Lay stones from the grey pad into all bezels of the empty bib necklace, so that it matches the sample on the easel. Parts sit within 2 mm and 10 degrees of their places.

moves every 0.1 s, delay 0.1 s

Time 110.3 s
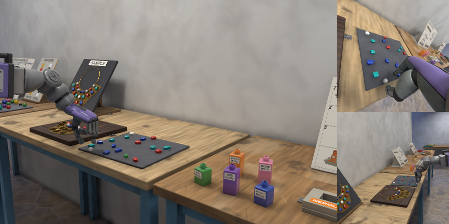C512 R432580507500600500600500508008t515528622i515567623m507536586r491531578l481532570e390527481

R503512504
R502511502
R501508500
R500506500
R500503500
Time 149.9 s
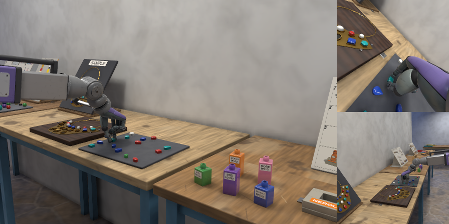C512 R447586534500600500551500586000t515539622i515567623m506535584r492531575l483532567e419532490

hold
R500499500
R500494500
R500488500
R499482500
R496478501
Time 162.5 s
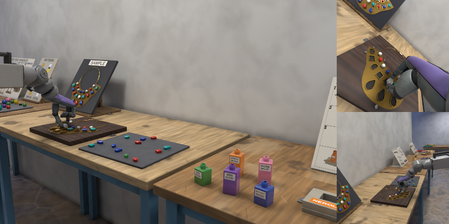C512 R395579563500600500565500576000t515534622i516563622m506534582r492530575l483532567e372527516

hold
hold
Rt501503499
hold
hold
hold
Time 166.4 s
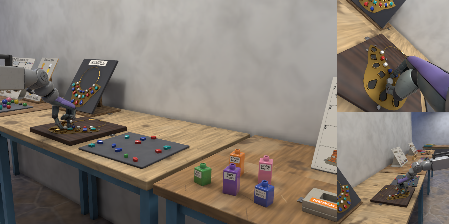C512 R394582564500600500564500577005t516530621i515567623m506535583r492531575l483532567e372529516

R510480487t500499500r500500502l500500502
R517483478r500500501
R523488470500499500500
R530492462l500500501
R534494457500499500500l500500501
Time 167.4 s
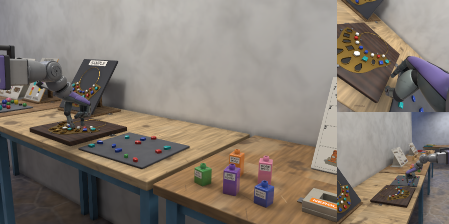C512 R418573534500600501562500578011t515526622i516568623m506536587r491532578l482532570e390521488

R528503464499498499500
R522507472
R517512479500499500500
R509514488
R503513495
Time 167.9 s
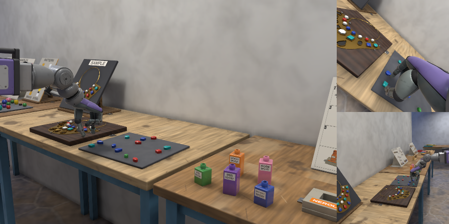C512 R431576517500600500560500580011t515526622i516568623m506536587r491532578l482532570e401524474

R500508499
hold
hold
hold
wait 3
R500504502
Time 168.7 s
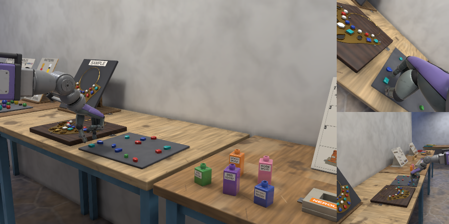C512 R432580516500600500560500580011t515526622i516568623m506536587r491532578l482532570e401527473

R500509504500499500500
R500512505
R500510503
R500508501
R500506500
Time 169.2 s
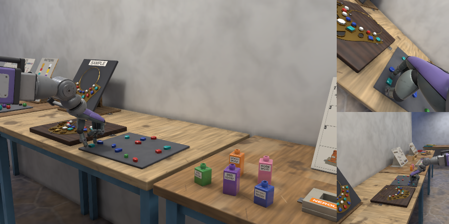C512 R432585518500600500560500580011t515526622i516568623m506536587r491532578l482532570e402530475

hold
R500501499
R500500499t500501500
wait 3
Rt500502500
Rt500505500i500497500
hold
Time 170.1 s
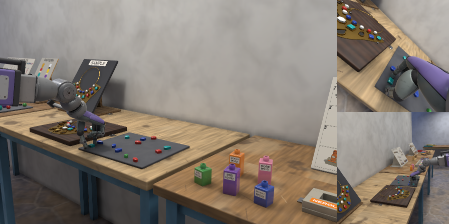C512 R432586518500600500560500580010t515527622i516568623m506536587r491532578l482532570e402532475

Rt500505500i500497500
Rt500505500i500496500
Rt500505500i500495500
Rt500505499i501495499
Rt500505499i501495499
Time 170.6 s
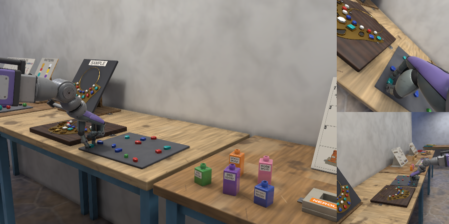C512 R432586518500600500560500580001t515533623i516562622m506536587r491532578l482532570e402532475

Rt500503499i500498500m500500499r500499498l501500500
Rm500499497r500499497l501500498
Rr500499496
Ri500497499m500499497l501500498
hold
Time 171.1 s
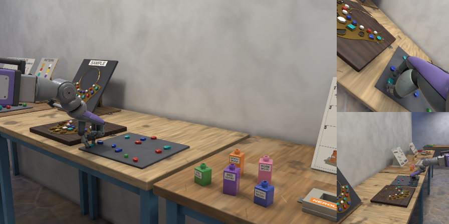C512 R432586518500600500560500580000t515534622i516562622m506535584r491531576l482532568e402532475

hold
hold
hold
hold
R500498500
R500494500
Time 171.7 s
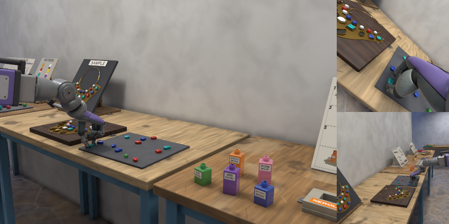C512 R432586518500600500560500580000t515534622i516562622m506535583r491531575l482532567e402532475

R500488500
R499481501
R496477503
R489477512500502500500
R482481522500503500500
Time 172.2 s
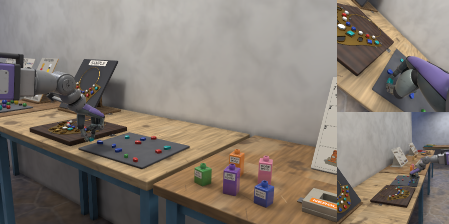C512 R431579519500600500560500580000t515534622i516562622m506535583r491531575l482532567e401526475

R474486533500505500500
R468492538500506500500
R465495542500507500500
R464497543500507500500
R464498543501508500500
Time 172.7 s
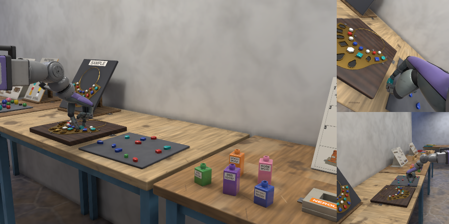C512 R420573533500600500566500575000t515534622i516562622m506535583r491531575l482532567e389521490

R465500542501508500500
R465501542501507500500
R467502540500507500500
R469502537500507501500t501504499m500499499r500500498
R473503532501507501500
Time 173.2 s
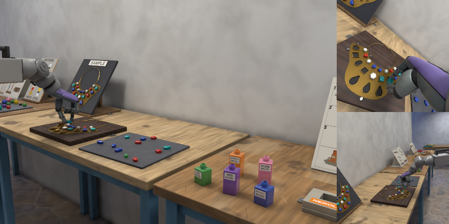C512 R400573557501600500576500565000t515534622i516562622m506535583r491531575l482532567e373522512

R478506525501507500500
R483509519501507500500
R491511511500506500500
R497511504500504500500
R500507499
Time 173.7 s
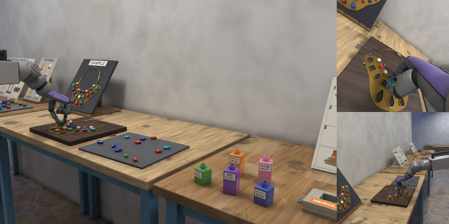C512 R390577570501600500584500555000t515534622i516562622m506534582r491531574l482532567e363525526

hold
hold
hold
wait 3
R500501500500499500500
R500502500500498500500
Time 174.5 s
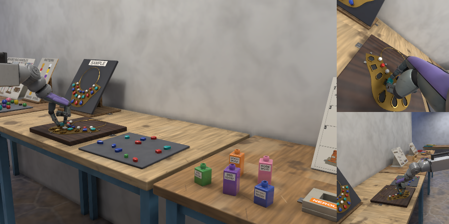C512 R389580570500600500584500554000t515534622i516562622m506534582r491531574l482532567e363527527

R500503500500498500500
R500503500500498500500
R500503499
R500502499
R500501499
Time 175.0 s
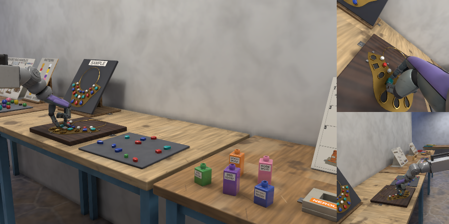C512 R389582570501600500583500556000t515534622i516562622m506534582r491531574l482532567e363529527

R500501499
hold
hold
R501499499
hold
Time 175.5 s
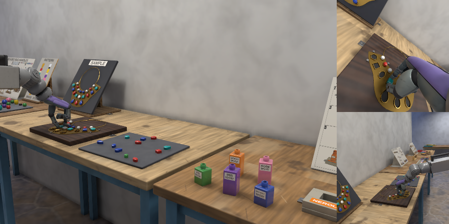C512 R389582570501600500583500556000t516534622i516562622m506534582r491531574l482532567e363529527

hold
Rt500498500i500501500
hold
hold
Rt500498500i500501500
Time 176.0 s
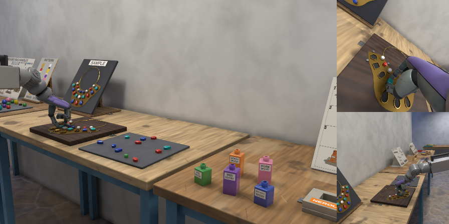C512 R389582570501600500583500556000t516533622i516563622m506534582r491531574l482532567e363529527

Rt500497500l501500500
hold
Rt500497501
Rt500497501
hold
hold
Ri501499500
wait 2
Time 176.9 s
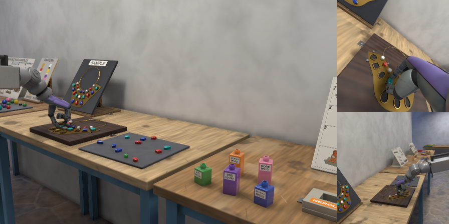C512 R389582570501600500583500556001t516532622i516563622m506534582r492531574l483531566e363529527

hold
Ri501499500
hold
hold
hold
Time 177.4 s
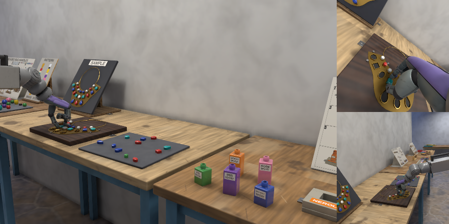C512 R389582570501600500583500556001t516532622i518562622m506534582r492531574l483531566e363529527

hold
Rt500497500
hold
hold
Rt499497501
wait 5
R500493499t499492500i497508501m500502505r500501503l500501502
R502487498t499491500
R508482496t500494500l500501502
R516481494t500499500r500500501l500500502
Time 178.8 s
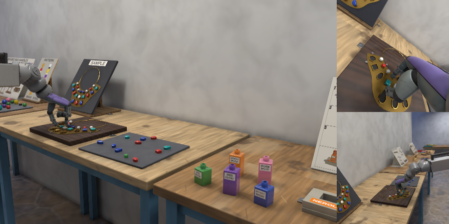C512 R390579570501600500583500556013t515524622i515569623m506536586r492531577l482532568e363527527

R528484491500501500500t500501500l500500502
R539489488500503500500
R549494485500506500500t500501500l500500502
R553496484500508500500
R556497483500509500500
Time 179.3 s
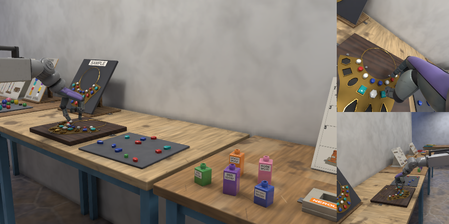C512 R405574565500600500585500553013t515525622i515570623m506536587r492531578l482532570e375522524

R556497482500508500500
R557497482500508499500
R558497482500509499500
R557498482500509499500
R557500482500509499500
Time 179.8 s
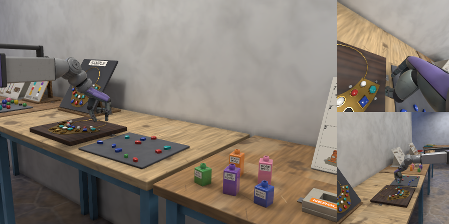C512 R436573556500600500593500538013t515525622i515570623m506536587r492531578l482532571e398521520

R556501482500508499500
R556501482500508499500
R557501482500509499500
R555501483501509500500
R550501484501509500500
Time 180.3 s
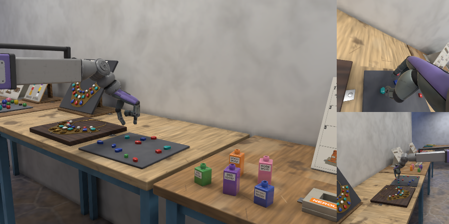C512 R465574547500600500597500524013t515525622i515570623m506536587r492531578l482532571e422522517

R544502486500508499500
R535506489499508499500
R527510491500508499500
R515513494500507499500
R505513497500505499500
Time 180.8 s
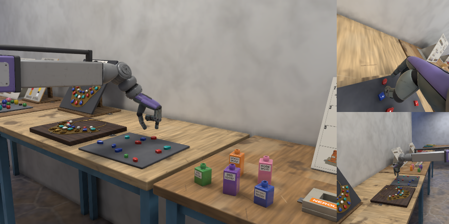C512 R484577542500600500600500509013t515525622i515570623m506536587r492531578l482532571e440524516

R500508499500503500500
R499502500
hold
hold
hold
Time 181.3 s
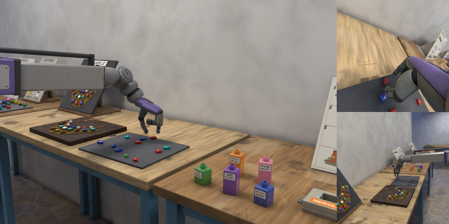C512 R485580541500600500600500506013t515525622i515570623m506536587r492531578l482532571e441528517

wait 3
R500503501
R501508502
R501511503
R501510502
R500508500
R500505499
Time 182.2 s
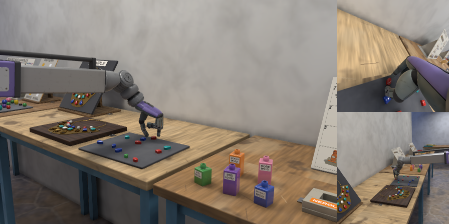C512 R485584543500600500600500506013t515525622i515570623m506536587r492531578l482532571e441531519

R500502499
hold
hold
Rt500503500i500497500
Rt500504500i500496500
Rt500504500i500495499
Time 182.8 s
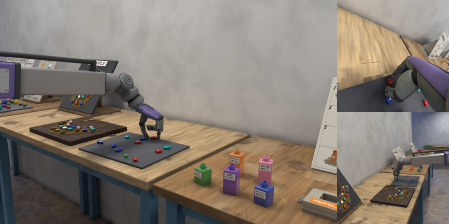C512 R485586543500600500600500506011t515526622i515568623m506536587r492531578l482532571e441533519

Rt500504500i501495499
Rt500504500i500497500
Rt500504500i500501500
Rt500502499i500503500m500500499r500499499l501500499
Rt500501499m500499497r500499497l501500498
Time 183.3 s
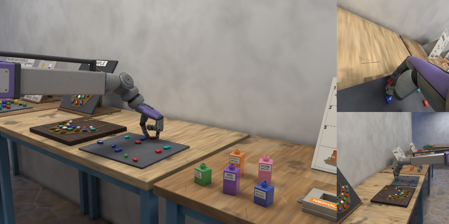C512 R485586543500600500600500506006t515530622i515565623m506536587r492531578l482532570e441533519

Rt500504499i500498500r500499496l501500497
Rm500499497
hold
Rr500500498
hold
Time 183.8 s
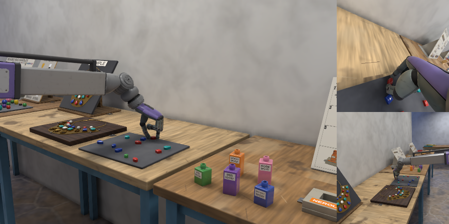C512 R485586543500600500600500506004t515532622i515566623m506535583r492531574l482532567e441533519

Rm500499499l501500500
hold
R500497499
R500493499
R499487499
R497480500
R493475501
R482476505500499500500
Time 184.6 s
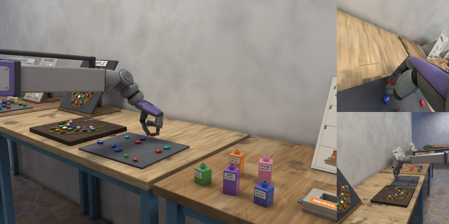C512 R485582543500600500600500506003t515532622i515566623m506534582r492531574l483532567e441529519

R469480509500498500500
R457488513500497500500
R450493516500497500500
R447496517500497500500
R445497518500497500500
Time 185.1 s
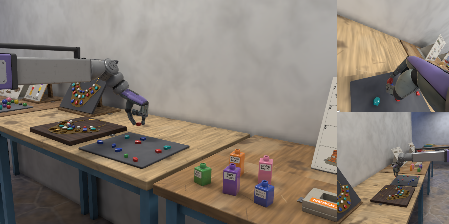C512 R469574548500600500600500509003t515532622i515566623m506534582r492531574l483532567e426522522

R446497517500496500500
R445497517500496501500
R445497517500496501500
R446498517500497501500
R446499517500497500500
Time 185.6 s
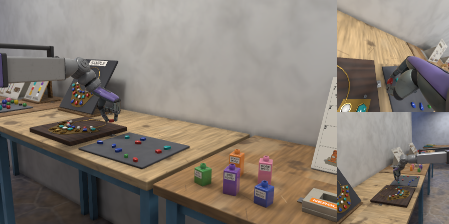C512 R441573558501600500599499516003t515532622i515566623m506534582r492531574l483532567e402521527

R445500518500496501500
R445501517500496501500
R447501517500496501500
R447501517500496500500
R448501517500497501500
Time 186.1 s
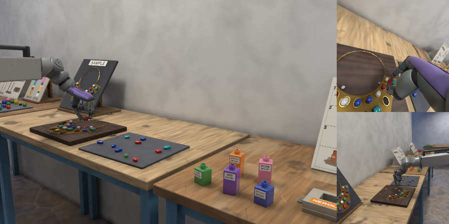C512 R413573567501600499598499522003t515532622i515566623m506534582r492531574l483532567e378522534

R452501515501497501500
R457502513501496501500
R466505510500496501500
R474508508500497501500
R486511504500497500500
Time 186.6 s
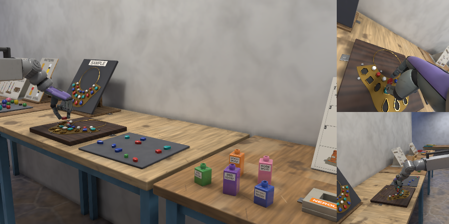C512 R389575575501600500596500528003t515532622i515566623m506534582r492531574l483532567e359523539

R494512500
R499507499
hold
hold
hold
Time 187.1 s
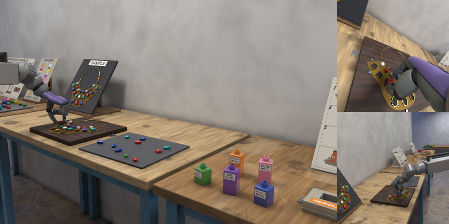C512 R385579576501600500595500530003t515532622i515566623m506534582r492531574l483532567e356527539

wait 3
R501501500
R501503501500499500500
R501504501
R500504500
R500503499
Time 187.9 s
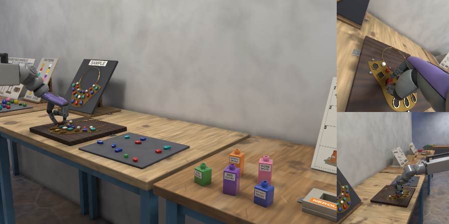C512 R386581577501600500595500531003t515532622i515566623m506534582r492531574l483532567e356528540

R500503499
R501502499
R501501499
hold
R500499499
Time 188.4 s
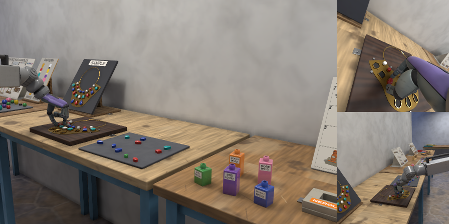C512 R386582577501600500595500531003t515532622i515566623m506534582r492531574l483532567e356530540

hold
hold
Rt500498500i500501500
hold
Rt500498500
Rt500498500i500501500
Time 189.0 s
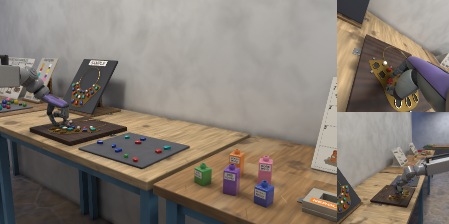C512 R386582577501600500595500531005t515530622i515566623m506534582r492531574l483532567e356530540

hold
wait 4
R501494499t501498500i500501500m500501503r499501503l500501502
R502487498
R507482496t500499500m500502504l500501502
R514480493r500500501l500500502
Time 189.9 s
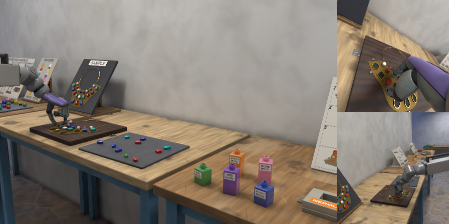C512 R386580577501600500595500531009t515527622i515568623m506535584r491531577l482532568e356528540

R525483488500502500500m500501502
R535489484500505500500
R544494480500508500500l500500501
R549496478500511500500
R553496476500512500500
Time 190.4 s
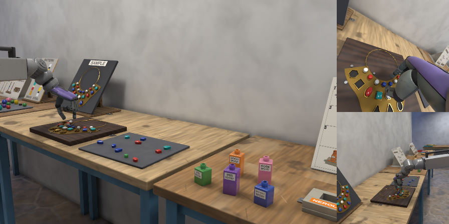C512 R400574571500600500597500525010t515527622i515568623m506536587r491532578l482532570e368522536

R554496476500512500500
R554497476500512500500
R554497476500513499500
R553498476500513499500
R553500476500512499500
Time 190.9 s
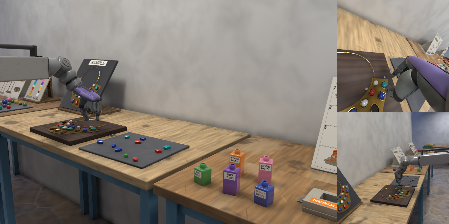C512 R427573559500600500600500504010t515527622i515568623m506536587r491532578l482532570e390521531

R553501477500512499500
R554501476500512499500
R553501476500512500500
R551501477500512500500
R548501479500512499500
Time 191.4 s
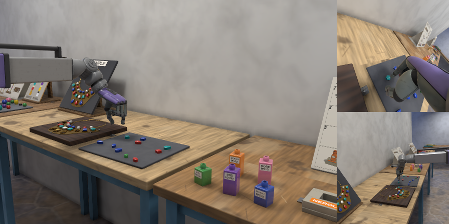C512 R454573548500600500598500483010t515527622i515568623m506536587r491532578l482532570e413522527

R541502481500512499500
R533506484500512499500
R524511488500512500500
R513514494500510500500
R504513498499507499500
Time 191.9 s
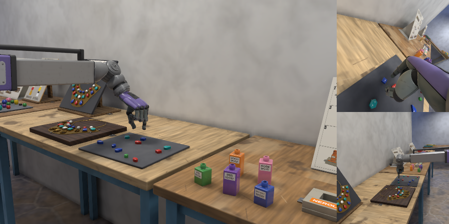C512 R473576539500600500592500462010t515527622i515568623m506536587r491532578l482532570e431524526

R500507499499504499500
hold
hold
hold
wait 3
R501504500
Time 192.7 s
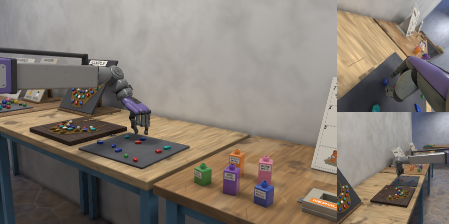C512 R475580538500600499590499456010t515527622i515568623m506536587r491532578l482532570e433528528

R502509501
R503511502
R502510501
R501508500
R500506499
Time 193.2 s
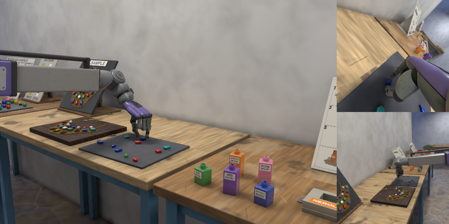C512 R476584539500600499590499456010t515527622i515568623m506536587r491532578l482532570e434532529

hold
hold
Rt500501500i500497499
Rt500504500i501494499
Ri500496499
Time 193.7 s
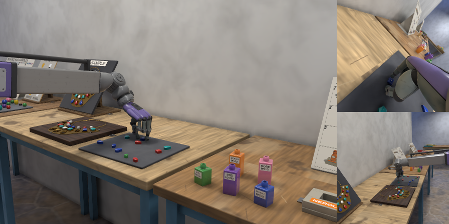C512 R476586539500600499590499456009t515527622i515566623m506536587r491532578l482532570e434533529

Rt500504500i500501500
Rt500504500
Rt500504500
Rt500505500i500506501
Rt500505500
